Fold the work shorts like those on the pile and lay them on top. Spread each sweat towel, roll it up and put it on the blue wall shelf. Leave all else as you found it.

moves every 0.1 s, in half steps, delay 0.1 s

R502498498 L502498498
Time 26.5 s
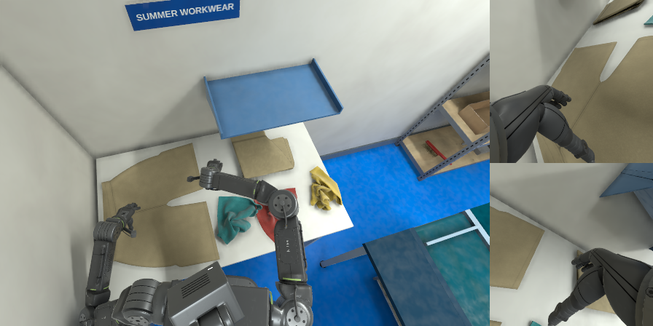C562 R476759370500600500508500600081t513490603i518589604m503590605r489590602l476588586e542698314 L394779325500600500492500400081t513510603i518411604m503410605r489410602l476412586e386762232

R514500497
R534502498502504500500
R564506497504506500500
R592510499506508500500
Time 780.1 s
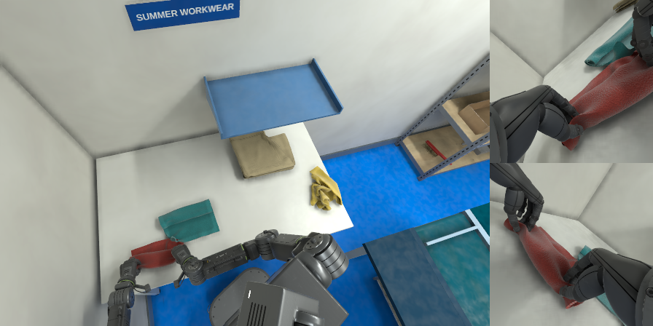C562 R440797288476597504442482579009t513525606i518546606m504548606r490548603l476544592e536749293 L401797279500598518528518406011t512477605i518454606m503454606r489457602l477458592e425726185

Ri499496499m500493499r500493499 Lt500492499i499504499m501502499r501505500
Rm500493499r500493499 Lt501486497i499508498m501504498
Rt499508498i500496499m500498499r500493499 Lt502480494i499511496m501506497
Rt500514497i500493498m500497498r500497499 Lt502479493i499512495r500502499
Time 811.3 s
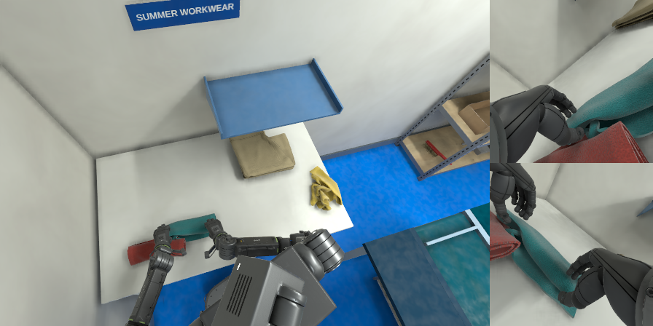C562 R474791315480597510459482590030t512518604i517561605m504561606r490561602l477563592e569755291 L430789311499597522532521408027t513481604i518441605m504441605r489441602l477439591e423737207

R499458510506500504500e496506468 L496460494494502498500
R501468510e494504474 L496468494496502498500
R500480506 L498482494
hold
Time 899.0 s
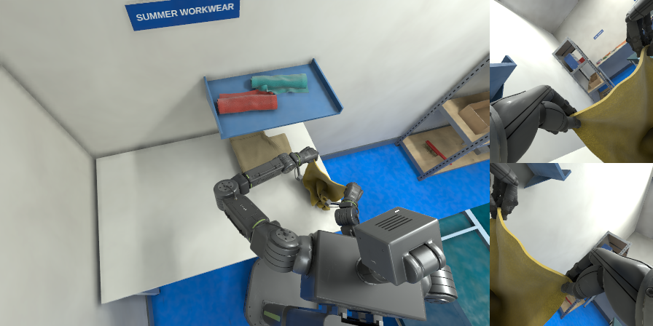C562 R629757357526582550542443571001t513531605i519544606m503545607r489538602l476540592e638763254 L594756391550582527430557457000t513466606i519456606m503456605r489462602l477460592e494725330

R505454508514486493500e545500519 L487454491509486487500
R507454508512486493500e548498523 L489454493509486489500
R507454510512486493500 L491452493509484489500
R509454511512486495500 L491452493509484491500
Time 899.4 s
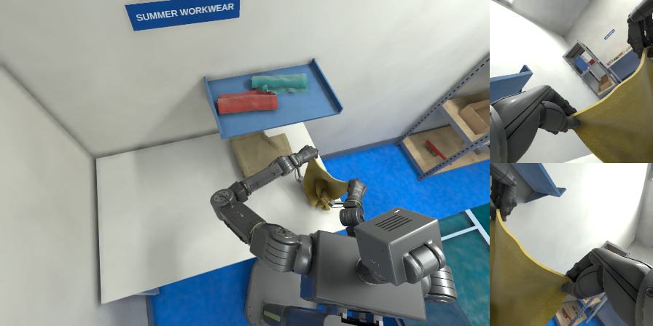C562 R630749359525578558534437570001t514531605i519544606m503545607r489538602l476540592e645763257 L592749390553577535437563455000t513466606i519456606m503456605r489462602l477460592e493732323

R509452513512486495500 L489454493507484491500
R507452514512486495500 L489454493509484491500
R507452516512484493500 L490452495509484491500
R507452518512484495500 L490452495509484491500
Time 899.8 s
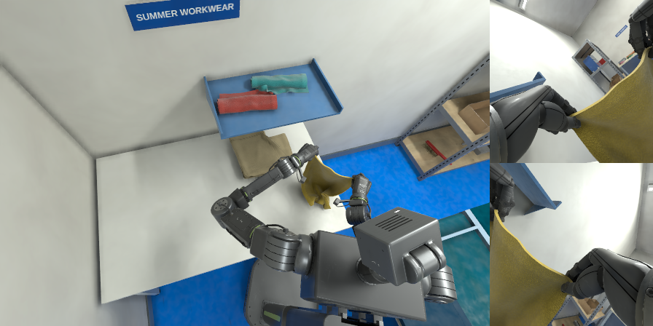C562 R631741361522573565526432568001t514531605i519545606m503545607r489538602l476540592e650762261 L591741390553573543445568452000t513466606i519456606m503455605r489462602l477460592e494738318

R507452518512484495500e522494524 L492452495509484491500
R507452518510486495500 L492452495510484493500
R505452520510484495500 L492452495508482493500
R506452522510484495500 L490452495508482495500
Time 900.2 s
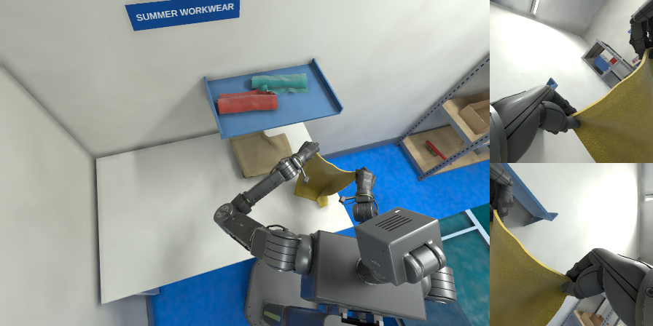C562 R631733365518569570518427566001t514531605i519545606m503545607r489538602l476540592e654761265 L589733390552568551452573451000t513466606i519456606m503455605r489462602l477460592e498743314

R506452522510484497500 L492452495508482493500
R505458518508486497500 L492458495508484495500
R503468514506490498500 L494468494506488496500
R503480508504494498500 L496480496504492498500
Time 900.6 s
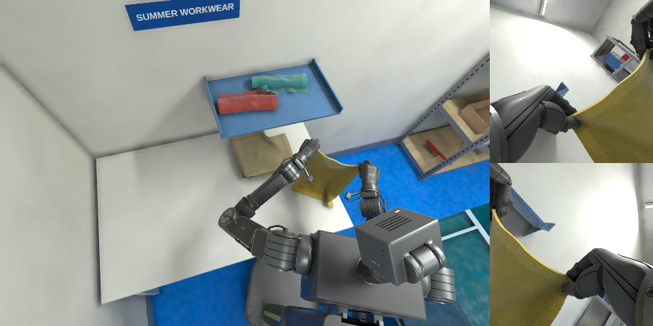C562 R632726369513565575512424564001t514531605i519545606m503545607r489538602l476540592e659759270 L587726389549565558459576450000t513466606i519456606m503455605r489462602l477460592e502747312

R500488502
R500494498502498500500
hold
hold
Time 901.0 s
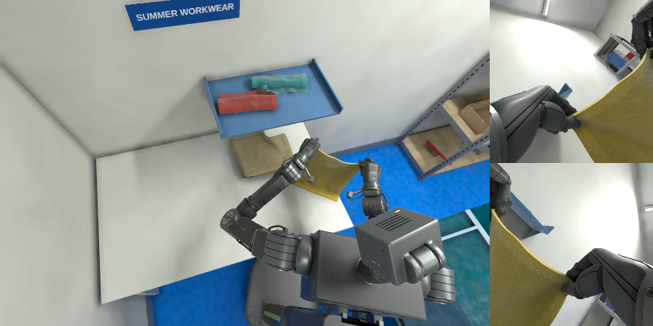C562 R632725369513564576510423563001t514531605i519545606m503545607r489538602l476540592e659759271 L587725389548564560460577450000t513466606i519456606m503455605r489462602l477460592e503748311

R500500498
hold
hold
hold
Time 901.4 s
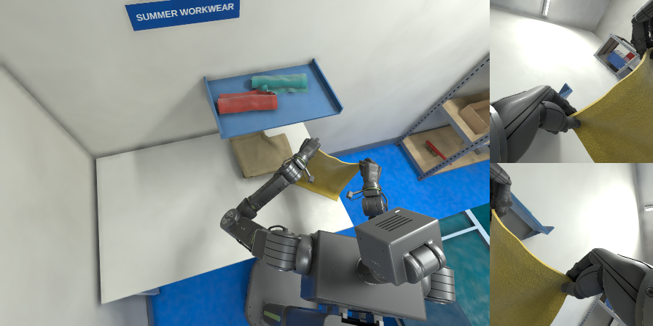C562 R632725370513564576510423563001t514531605i519545606m503545607r489538602l476540592e659759271 L587725389548564560460577450000t513466606i519456606m503455605r489462602l477460592e503748311

hold
hold
hold
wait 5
R500490498e502490502 L500490496e498488502
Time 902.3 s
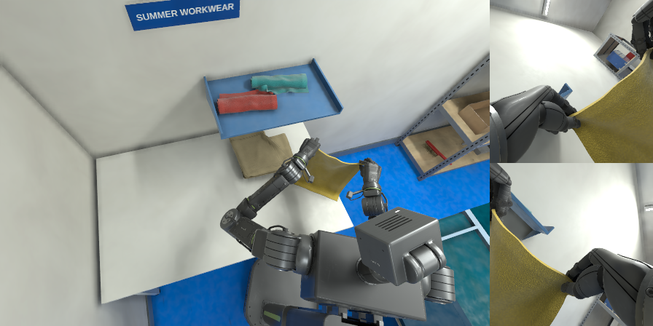C562 R632725370513564576510423563001t514531605i519545606m503545607r489538602l476540592e659759271 L587725389548564560460577450000t513466606i519456606m503455605r489462602l477460592e503748311

R500474498e502474502 L500474496e498472502
R500454498e500458504 L500454498e498456504
R502440496e500448506 L500440498e500446506
R502436496e499444508 L500434498e500444506
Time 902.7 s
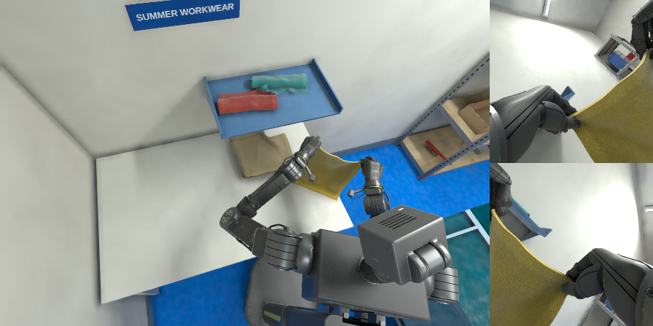C562 R632719370513564576510423563001t514531605i519545606m503545607r489538602l476540592e660753272 L587719389548564560460577450000t513466606i519456606m503455605r489462602l477460592e502742312

R502438496e500444506 L502438496e500444504
R500452498e500446498 L502450498e502448498
R500470498e499460492 Le502462494
Re500478494 L500486498
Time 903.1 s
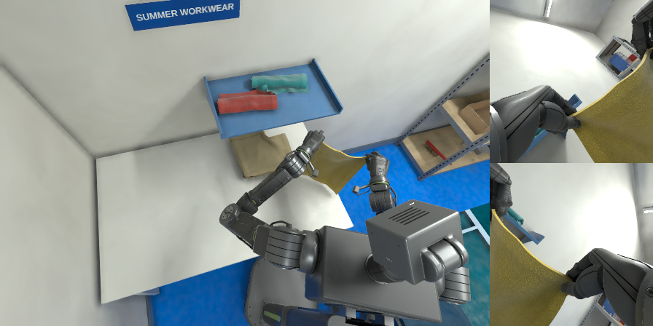C562 R632710370513564576510423563001t514531605i519545606m503545607r489538602l476540592e660745271 L587710389548564560460577450000t513466606i519456606m503455605r489462602l477460592e503733312

hold
hold
hold
hold
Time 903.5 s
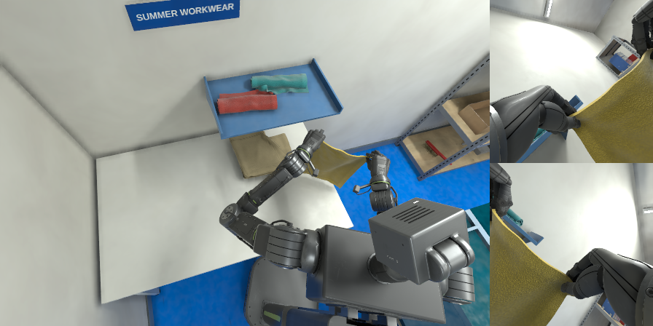C562 R632710370513564576510423563001t514531605i519545606m503545607r489538602l476540592e660744271 L587710389548564560460577450000t513466606i519456606m503455605r489462602l477460592e503733312

hold
hold
B499501502
B496504510
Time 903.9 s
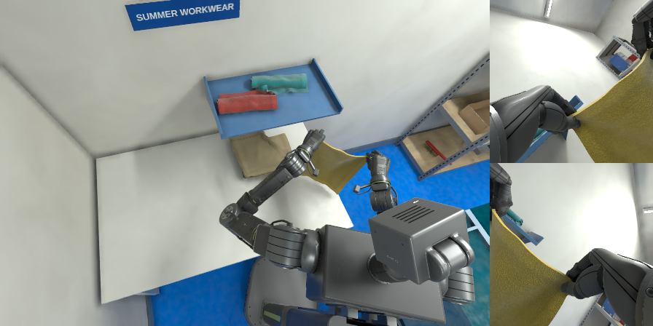C562 R632710370512564576510423563001t514531605i519545606m503545607r489538602l476540592e659744271 L587710389548564560460577450000t513466606i519456606m503455605r489462602l477460592e502733311

B490509522
B484514536
B479519548
B475523557
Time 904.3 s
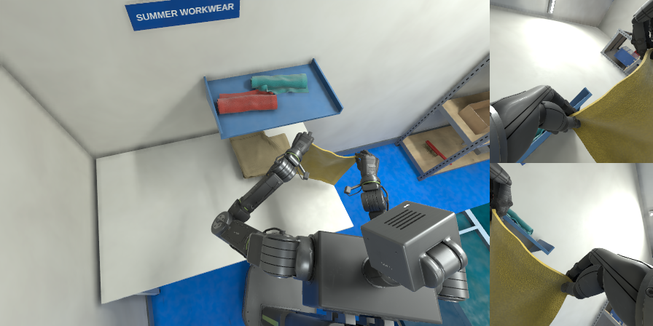C562 R613710369504564577504423564001t514531605i519545606m503545607r489538602l476540592e650744273 L566710384541564564465576446000t513466606i519456606m503455605r489462602l477460592e490733297

B471525565
B468527571
B467528574
B467528574
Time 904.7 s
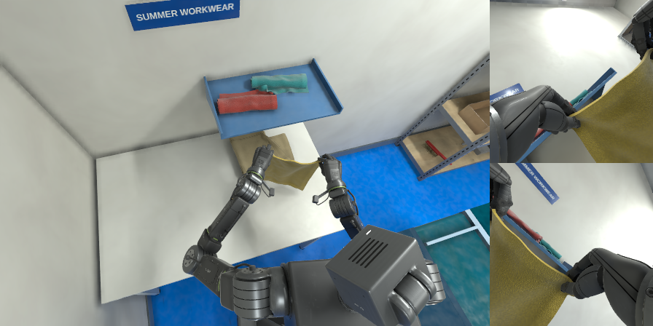C562 R573710361488564576490423563001t514531605i519545606m503545607r489538602l476540592e630744275 L524710365527564572478577440000t512466606i519456606m503455605r489462602l477460592e468733265

B468528572
B470526568
B473523561
B477520552
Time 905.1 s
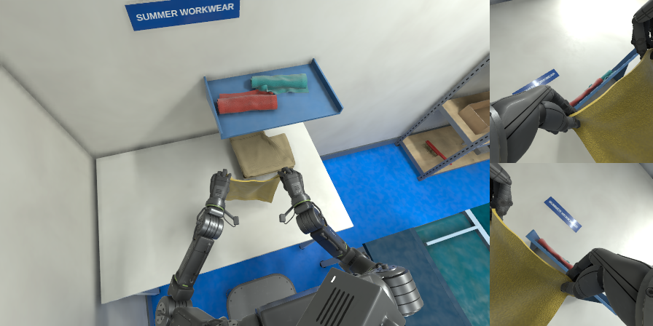C562 R536710344473564572477423560001t514531605i519545606m503545607r489538602l476540592e610744273 L487710339512564576491577437000t512466606i519456606m503455605r489462602l477460592e454733230

B482517541
B487512529
B493506517
hold
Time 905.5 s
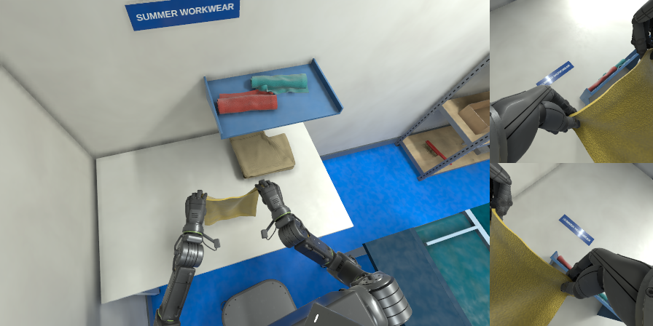C562 R521710334466564569472423557001t515531605i519545606m503545606r489538602l476540592e601744271 L473710324504564577497577436000t512465605i519456606m503455605r489462602l477460592e450733213

hold
hold
hold
hold
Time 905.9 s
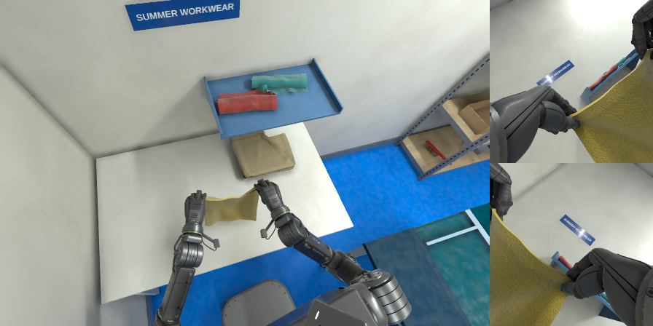C562 R522710336466564569472423558001t515531605i519545606m503545606r489538602l476540592e601744271 L474710325504564576497577436000t512465605i519456606m503455605r489462602l477460592e450733213

hold
hold
hold
hold
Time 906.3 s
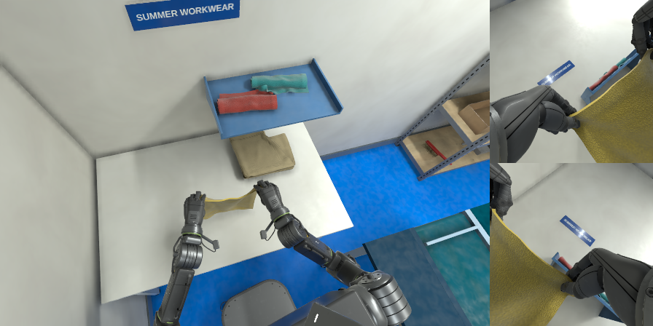C562 R521710335466564569472423558001t515531605i519545606m503545606r489538602l476540592e601744271 L473710325504564577497577436000t512465605i519456606m503455605r489462602l477460592e450733212

hold
hold
hold
hold
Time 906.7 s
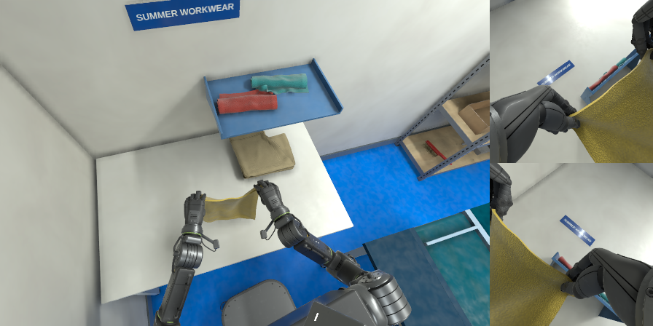C562 R521710335466564569472423558001t515531605i519545606m503545606r489538602l476540592e601744271 L473710325504564577497577436000t512465605i519456606m503455605r489462602l477460592e450733212

hold
hold
hold
hold
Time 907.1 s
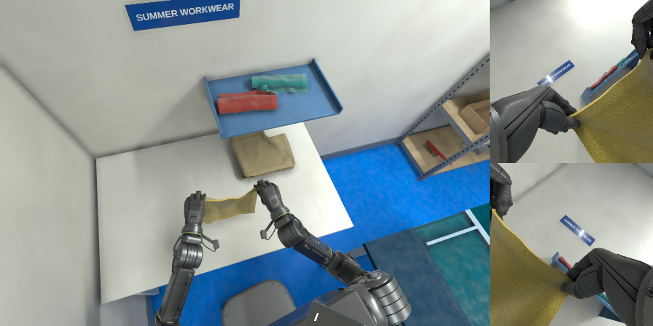C562 R522710335466564569472423558001t515531605i519545606m503545606r489538602l476540592e601744271 L473710325504564577497577436000t512465605i519456606m503455605r489462602l477460592e450733212

hold
hold
hold
hold
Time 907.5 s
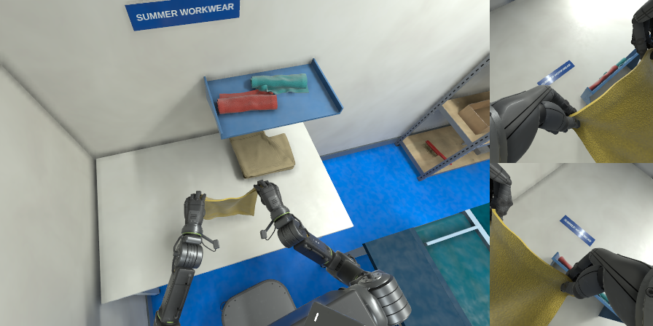C562 R522710335466564569472423558001t515531605i519545606m503545606r489538602l476540592e601744271 L473710325504564577497577436000t512465605i519456606m503455605r489462602l477460592e450733212

hold
hold
hold
hold
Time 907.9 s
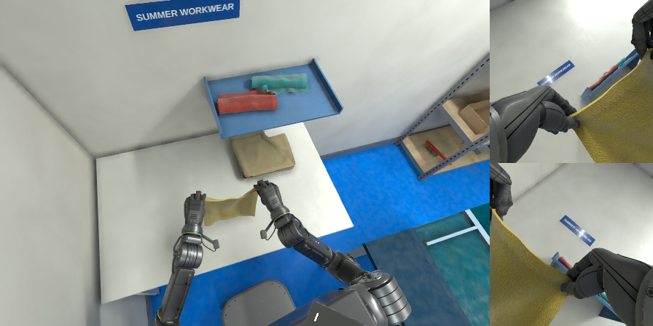C562 R522710335466564569472423558001t515531605i519545606m503545606r489538602l476540592e601744271 L473710325504564577497577436000t512465605i519456606m503455605r489462602l477460592e450733212

hold
hold
hold
hold
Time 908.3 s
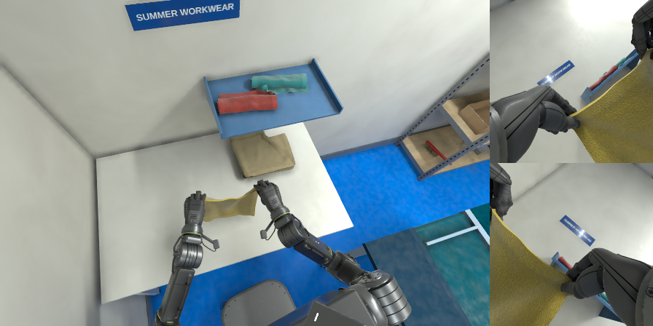C562 R522710335466564569472423558001t515531605i519545606m503545606r489538602l476540592e601744271 L473710325504564577497577436000t512465605i519456606m503455605r489462602l477460592e450733212

hold
hold
hold
hold
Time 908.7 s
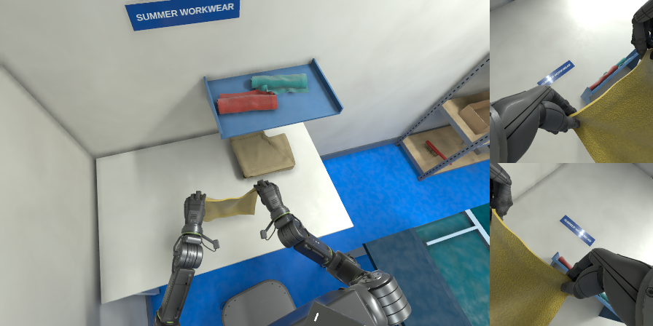C562 R522710335466564569472423558001t515531605i519545606m503545606r489538602l476540592e601744271 L473710325504564577497577436000t512465605i519456606m503455605r489462602l477460592e450733212

hold
hold
hold
hold
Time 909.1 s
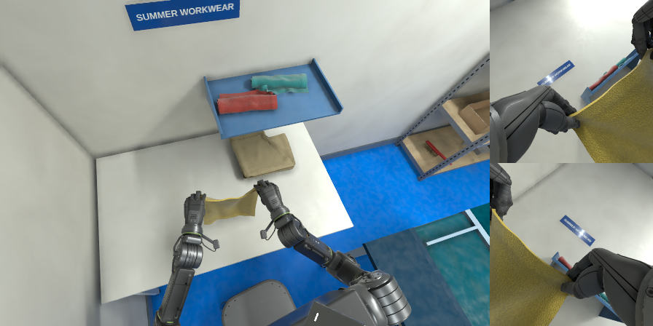C562 R522710335466564569472423558001t515531605i519545606m503545606r489538602l476540592e601744271 L473710325504564577497577436000t512465605i519456606m503455605r489462602l477460592e450733212

hold
hold
hold
hold
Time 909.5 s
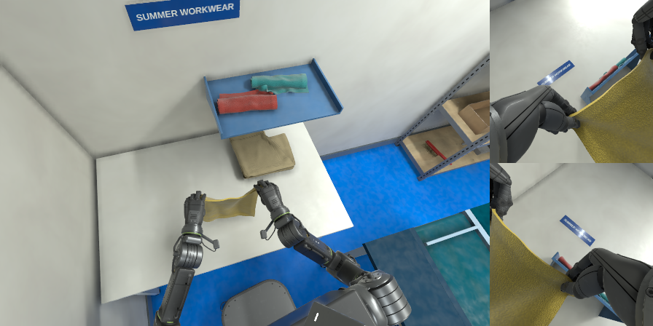C562 R522710335466564569472423558001t515531605i519545606m503545606r489538602l476540592e601744271 L473710325504564577497577436000t512465605i519456606m503455605r489462602l477460592e450733212

hold
hold
hold
hold
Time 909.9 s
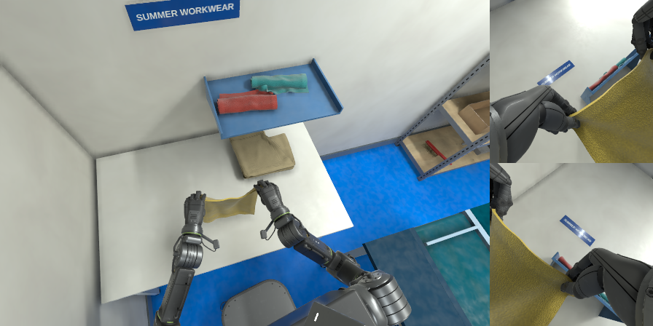C562 R522710335466564569472423558001t515531605i519545606m503545606r489538602l476540592e601744271 L473710325504564577497577436000t512465605i519456606m503455605r489462602l477460592e450733212

hold
hold
hold
hold
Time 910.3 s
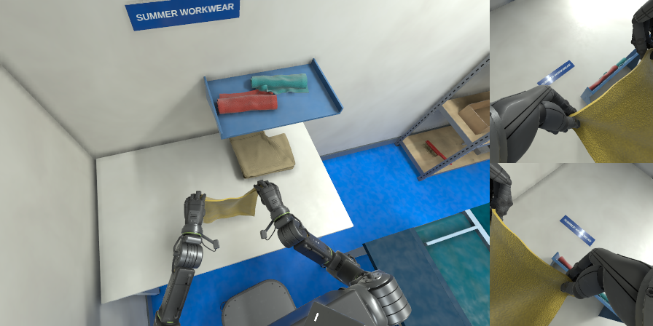C562 R522710335466564569472423558001t515531605i519545606m503545606r489538602l476540592e601744271 L473710325504564577497577436000t512465605i519456606m503455605r489462602l477460592e450733212

hold
hold
hold
hold
hold
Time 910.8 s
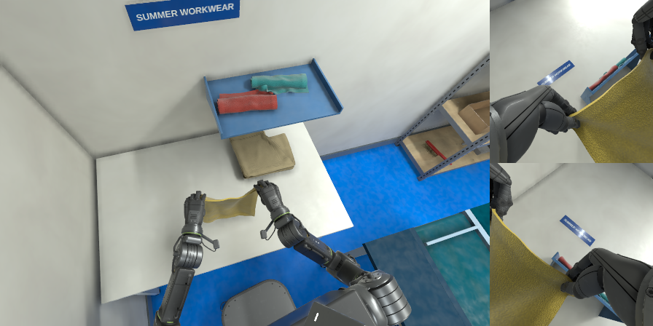C562 R522710335466564569472423558001t515531605i519545606m503545606r489538602l476540592e601744271 L473710325504564577497577436000t512465605i519456606m503455605r489462602l477460592e450733212

hold
hold
R500498498 L500498498
R494496504 L490498503500498500500
R485496511500498500500 L478496508
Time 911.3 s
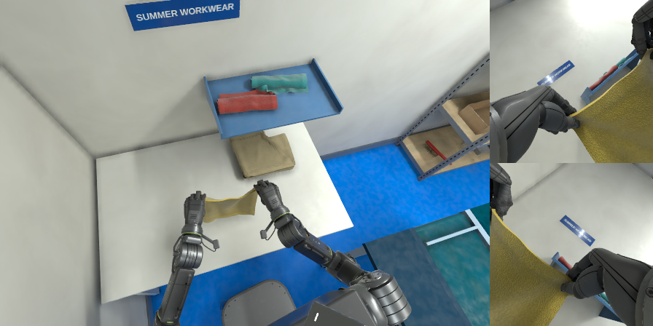C562 R521710335466564569472423558001t515531605i519545606m503545606r489538602l476540592e601744271 L473710325504564577497577436000t512465605i519456606m503455605r489462602l477460592e450732212

R470494522498496500500 L463494515498496500500
R456494531 L453494521498494500500
R448494536498496500500 L448492528498494500500
R447494540498496498500 L448494532498494500500
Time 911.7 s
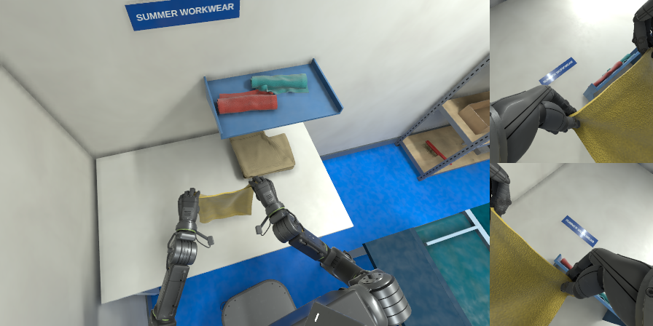C562 R515709340465565568470424558001t515531605i519545606m503545606r489538602l476540592e595743276 L466709328502565576499576435000t512465605i519456606m503455605r489462602l477460592e447730214

R449494540e457480543 L450494534498494502500
R451494542498496498500e468474552 L452494536498494502500
R455496543498496500500e478468560 L457496537498494500500
R457496547498496500500e478468554 L459496539
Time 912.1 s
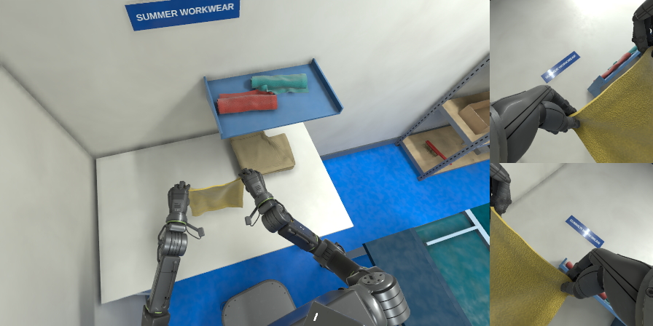C562 R506709347464566566468425558001t515531605i519545606m503545606r489538602l476540592e589739284 L457709335499566575500575434000t512465605i519456606m503455605r489462602l477460592e444726219

R462496551498496500500e477470548 L461496543498496500500
R462498551498496498500e480466550 L463498547
R464500557498496498500e484460555 L464500553496496500500
R465502565498498498500e480458554 L464502559496496500500
